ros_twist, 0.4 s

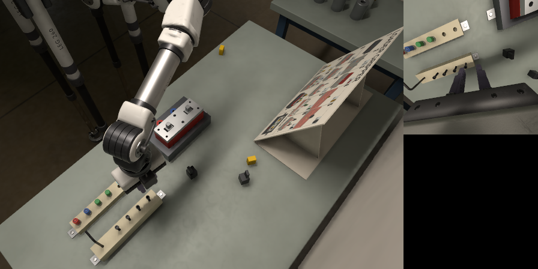R 728 -290 114, 0 1 -100, 13 99 1, 26. Base. Camera 1019 -389 823, -35 36 -87, 74 67 -2

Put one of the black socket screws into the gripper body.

twist: {linear: {x: 0.016, y: -0.033, z: -0.006}, angular: {x: 0.00, y: 0.00, z: 0.25}}
gripper: {position: 0.026}
cmd_vel: {linear: {x: 0.000, y: 0.000}, angular: {z: 0.000}}
